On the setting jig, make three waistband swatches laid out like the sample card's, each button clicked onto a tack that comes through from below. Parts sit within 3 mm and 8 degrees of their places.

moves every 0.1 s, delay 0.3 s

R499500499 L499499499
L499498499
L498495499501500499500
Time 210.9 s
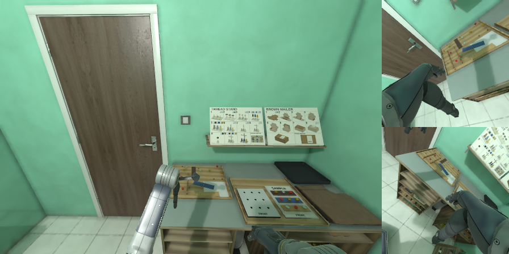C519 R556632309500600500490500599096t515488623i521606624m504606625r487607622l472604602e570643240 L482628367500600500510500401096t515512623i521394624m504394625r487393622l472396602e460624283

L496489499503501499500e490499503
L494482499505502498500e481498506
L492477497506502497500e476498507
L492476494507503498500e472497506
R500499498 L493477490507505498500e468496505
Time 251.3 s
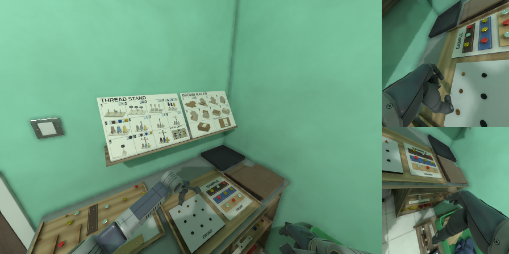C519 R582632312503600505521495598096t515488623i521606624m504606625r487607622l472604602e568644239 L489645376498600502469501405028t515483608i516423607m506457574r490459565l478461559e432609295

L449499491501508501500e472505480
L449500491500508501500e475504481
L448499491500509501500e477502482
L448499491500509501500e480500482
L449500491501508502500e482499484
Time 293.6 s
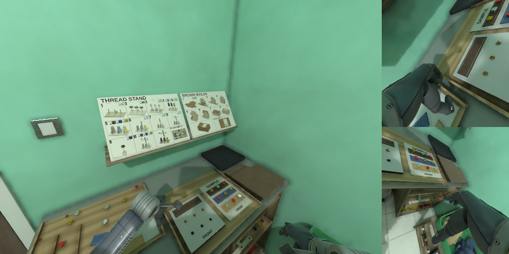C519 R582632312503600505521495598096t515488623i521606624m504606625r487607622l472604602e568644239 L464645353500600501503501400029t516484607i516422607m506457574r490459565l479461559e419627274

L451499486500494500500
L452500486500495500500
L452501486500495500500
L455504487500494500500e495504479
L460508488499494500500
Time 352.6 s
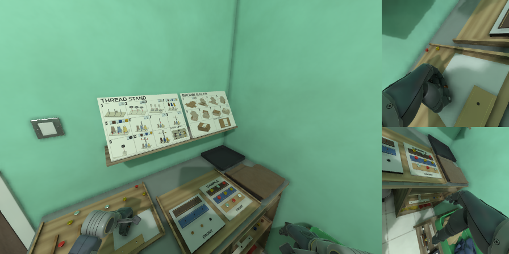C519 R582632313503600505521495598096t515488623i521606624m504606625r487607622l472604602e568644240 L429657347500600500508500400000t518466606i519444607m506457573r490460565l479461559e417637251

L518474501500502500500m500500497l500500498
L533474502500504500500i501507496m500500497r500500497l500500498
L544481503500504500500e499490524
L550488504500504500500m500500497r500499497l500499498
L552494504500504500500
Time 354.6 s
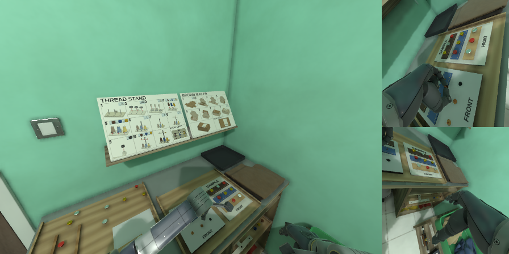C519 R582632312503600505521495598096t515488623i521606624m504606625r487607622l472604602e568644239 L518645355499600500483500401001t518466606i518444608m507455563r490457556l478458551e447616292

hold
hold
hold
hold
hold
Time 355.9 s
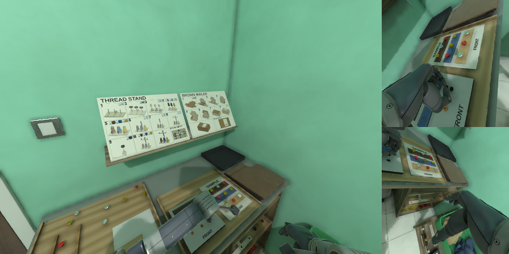C519 R582632312503600505521495598096t515488623i521606624m504606625r487607622l472604602e568644239 L522649355500600500480500402001t518466606i518444608m507455563r490457556l478458551e450616291

L499505499t500498499i500502499
L499502499t500501500i500499500
Lt500502500i500498500
Lt500504500i499496500
Lt500505500i499495500
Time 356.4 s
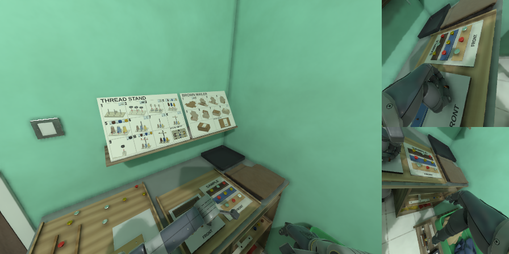C519 R582632312503600505521495598096t515488623i521606624m504606625r487607622l472604602e568644239 L523654355500600500480500402001t518466606i518444608m507455563r490457556l478458551e450618290

Lt500502500i499494500m500501505r500502504l501502502
L499498499m500501506r500501503l501503503
L498489498500499500500i500498500m500500506r500502507l500502505
L494480497500496500500t500504500i500496499m500500506r500500504
L479478492500493500500t499512501i499488499m500500505r500500504l500500503
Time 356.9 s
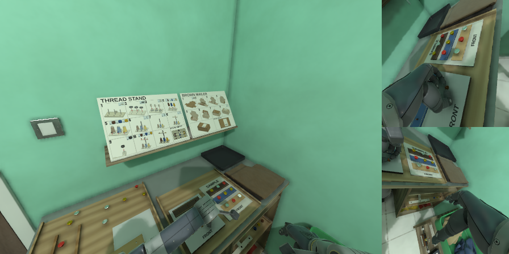C519 R582632312503600505521495598096t515488623i521606624m504606625r487607622l472604602e568644239 L523655355500600500480500402008t518470606i518438608m507455564r490458557l478459552e450618290

L463482487500490500500t498514502i498487499r500500502
L454489484500488500500t498509500m500500502r500500502l501500502e473513488
L450495483500488500500i499496500r500500502e471515484
L449499482500489501500t500501499l500500502e473517479
L449500482500489501500r500501501l500500501e475517476
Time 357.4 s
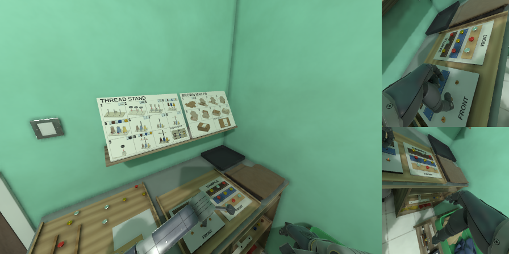C519 R582632312503600505521495598096t515488623i521606624m504606625r487607622l472604602e568644239 L514646352500600500490500400024t517480607i517426607m507456573r490459564l478461557e445620289

L449500482499488500500e477517475
L448500482499488500500e480516473
L448500482500488501500e482515471
L449500482500489501500e485514469
L449501482499489501500e488513469
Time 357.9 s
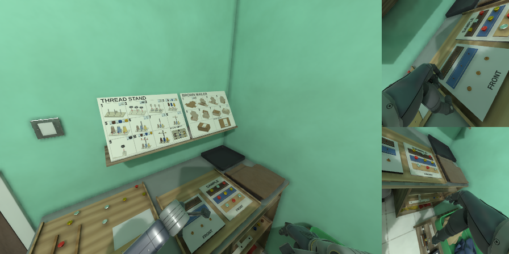C519 R582632312503600505521495598096t515488623i521606624m504606625r487607622l472604602e568644240 L486645343501600500513500401029t516484607i516422607m507456574r490460566l478461559e431629277

L449501482499488501500e491512468
L450500482500488500500e495511468
L450500482500488500500e498510469
L452504483500489501500
L457509485500489501500
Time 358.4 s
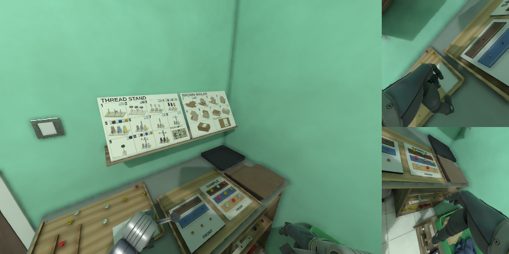C519 R582632313503600505521495598096t515488623i521606624m504606625r487607622l472604602e568644240 L458645333500600500535500406029t516484607i516422607m507456574r490460566l479461559e423637259

L471514489500490500500
L484516493499492500500
L494511497499495501500
hold
hold
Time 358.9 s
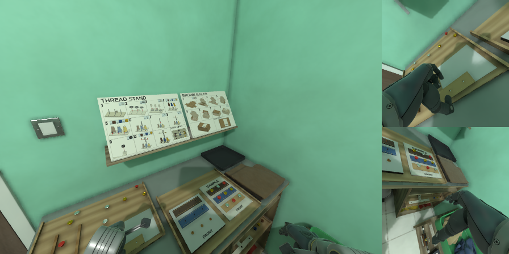C519 R582632313503600505521494598096t515488623i521606624m504606625r487607622l472604602e569644240 L434649326501600501554500416029t516484607i516422607m507456574r490460566l479461559e427642242

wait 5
L500500500
hold
hold
hold
L500505498
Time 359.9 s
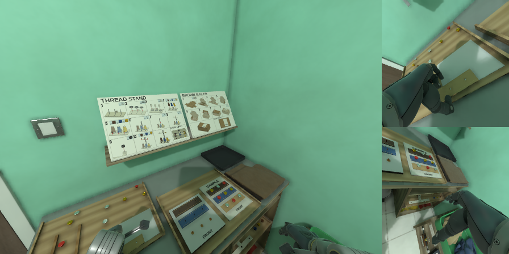C519 R582632313503600505521495598096t515488623i521606624m504606625r487607622l472604602e569644240 L433652325500600500557500418029t516484607i516422607m507456574r490460566l479461559e429643241

L500510498
L500511498
L500510499t500496499i500504500
L499507499t501495499i501505500
L499504499t501495500i501505500
Lt501497500i501505500
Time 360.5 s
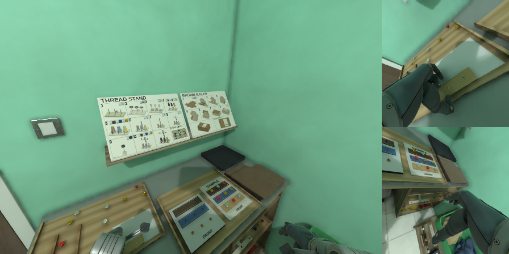C519 R582632313503600505521495598096t515488623i521606624m504606625r487607622l472604602e568644240 L433655325500600500557500418029t516484607i516422607m507456574r490460566l479461559e432644238

Lt500498500
Lt500503500i500500501
Lt499500500i500502500
Lt500498499i500503499m500500497r500500498l500499498
Lt500496499i500504499r500500497l501500497
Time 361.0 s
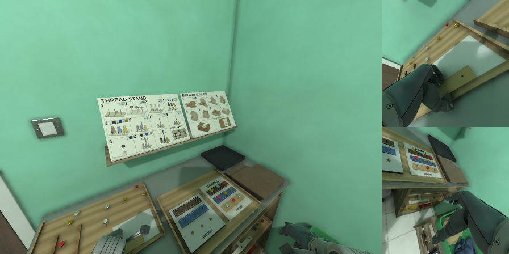C519 R582632313503600505521494598096t515488623i521606624m504606625r487607622l472604602e568644240 L433657325500600500558500418022t517479606i517428607m507456574r490460566l479461559e433644236

Li501504499m500500497r500500497l501500497
Lt500496499i501505499m500500497r500500497l501500498
L500499499i501506499m500500497r500500497l500500498
L501490499t500495499m500500497r500500497l500500498
L503479500t500494498i501507498m500500497r500500497l500499498
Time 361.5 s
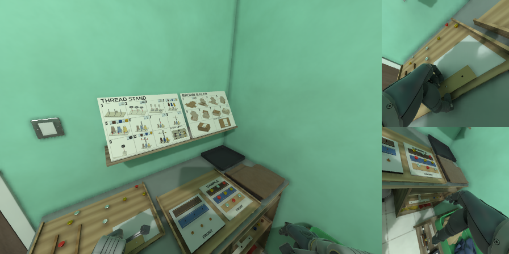C519 R582632313503600505521495598096t515488623i521606624m504606625r487607622l472604602e568644240 L433657325500600500557500418022t517479606i517429607m507456571r490460563l479461557e433644236

L515473504e475490529
L530474508i501508498m500500497r500499498l500499498e476486541
L542481511e487486545
L549489513e500486545
L551495514m500499498r499499498l500499499e509486542
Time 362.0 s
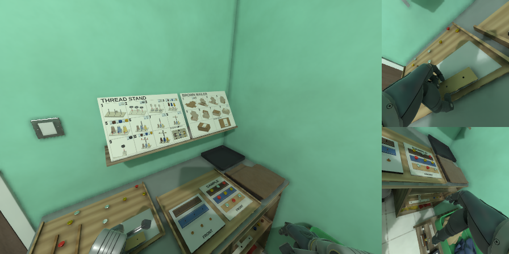C519 R582632313503600505521494598096t515488623i521606624m504606625r487607622l472604602e568644240 L436650326500600500558500418021t517479607i517429608m507456566r490460559l479460554e427642244

L551498514500501500500e515486538
L551499514e520486535
L551499514i501508497r500498499e524486533
L551500514e527485530
L551500514501501499500e530484527
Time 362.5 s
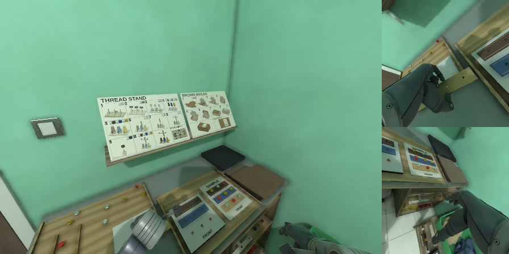C519 R582632313503600505521495598096t515488623i521606624m504606625r487607622l472604602e568644239 L462644333499600499557500418022t517479607i517429608m507455563r490458557l478459552e428634267

L551499513e533483524
L550499513
L548500513
L544503512
L531509508500501499500
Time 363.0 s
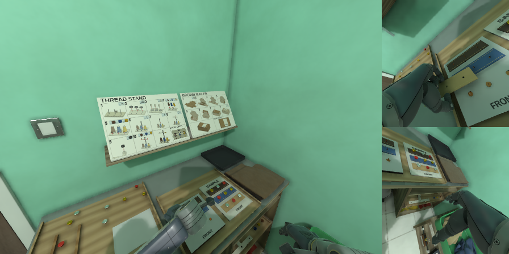C519 R582632312503600505521495598096t515488623i521606624m504606625r487607622l472604602e568643239 L491644341499600500556500417022t517479607i517429608m507455563r490457556l478458551e444625284

L517513504
L506508502
L500502500
hold
hold
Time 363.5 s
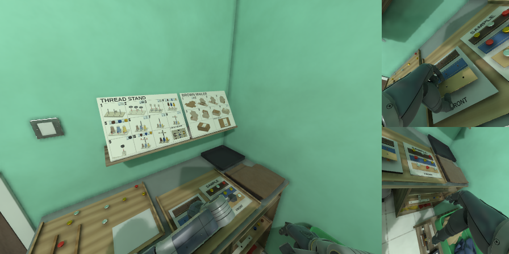C519 R582632312503600505521495598096t515488623i521606624m504606625r487607622l472604602e568643239 L511648347500600499556500417022t517479607i517429608m507455563r490457556l478458551e459618289

hold
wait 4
L498501498502500498500
L498502497504500495500
L498503497505499493500
L498503497505499493500
